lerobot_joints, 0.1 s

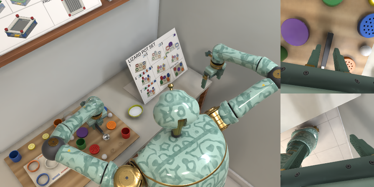R joints 39 130 -26 124 152 -94 39, 305 -458 185, -1 1 -100, 0 -100 -1, 110. L joints 111 37 -106 106 115 -91 100, 515 162 36, 13 1 -99, 8 -100 0, 32. Torso joints 260. Base. Camera -231 405 1199, 52 -37 -77, -58 -81 0
{"right_j1.pos": 39.5, "right_j2.pos": 129.6, "right_j3.pos": -26.3, "right_j4.pos": 123.6, "right_j5.pos": 151.8, "right_j6.pos": -93.9, "right_j7.pos": 39.4, "right_grip.pos": 100, "left_j1.pos": 111.1, "left_j2.pos": 37.4, "left_j3.pos": -105.6, "left_j4.pos": 106.2, "left_j5.pos": 114.7, "left_j6.pos": -91.4, "left_j7.pos": 100.4, "left_grip.pos": 29, "t1.pos": 259.5, "forward.pos": 0.0, "left.pos": 0.0, "turn_left.pos": 0.0}

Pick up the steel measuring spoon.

{"right_j1.pos": 39.5, "right_j2.pos": 129.6, "right_j3.pos": -26.3, "right_j4.pos": 123.6, "right_j5.pos": 151.8, "right_j6.pos": -93.9, "right_j7.pos": 39.4, "right_grip.pos": 100, "left_j1.pos": 110.0, "left_j2.pos": 37.3, "left_j3.pos": -105.8, "left_j4.pos": 106.1, "left_j5.pos": 113.1, "left_j6.pos": -90.5, "left_j7.pos": 100.2, "left_grip.pos": 29, "t1.pos": 259.6, "forward.pos": 0.0, "left.pos": 0.0, "turn_left.pos": 0.0}
